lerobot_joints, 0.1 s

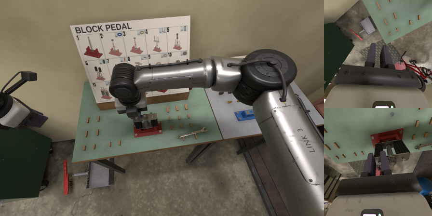R joints 94 9 -98 93 93 -83 83, 485 53 139, 0 0 -100, 0 -100 0, 16. L joints 109 69 -106 115 96 -79 5, 470 346 203, 13 -11 -98, -65 -76 0, 15. Torso joints 273. Base. Head -8 60. Camera 226 -9 606, 49 -7 -87, -14 -99 0
{"right_j1.pos": 93.8, "right_j2.pos": 9.4, "right_j3.pos": -97.8, "right_j4.pos": 92.7, "right_j5.pos": 93.5, "right_j6.pos": -82.5, "right_j7.pos": 83.1, "right_grip.pos": 17, "left_j1.pos": 108.9, "left_j2.pos": 69.1, "left_j3.pos": -105.8, "left_j4.pos": 115.1, "left_j5.pos": 96.1, "left_j6.pos": -79.0, "left_j7.pos": 4.9, "left_grip.pos": 16, "t1.pos": 273.3, "forward.pos": 0.0, "left.pos": 0.0, "turn_left.pos": 0.0, "pan.pos": -8.3, "tilt.pos": 60.1}

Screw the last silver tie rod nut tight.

{"right_j1.pos": 93.3, "right_j2.pos": 9.0, "right_j3.pos": -97.3, "right_j4.pos": 92.5, "right_j5.pos": 93.0, "right_j6.pos": -82.9, "right_j7.pos": 70.3, "right_grip.pos": 17, "left_j1.pos": 108.9, "left_j2.pos": 69.2, "left_j3.pos": -105.8, "left_j4.pos": 115.1, "left_j5.pos": 96.1, "left_j6.pos": -79.0, "left_j7.pos": 4.9, "left_grip.pos": 16, "t1.pos": 273.3, "forward.pos": 0.0, "left.pos": 0.0, "turn_left.pos": 0.0, "pan.pos": -8.2, "tilt.pos": 60.1}
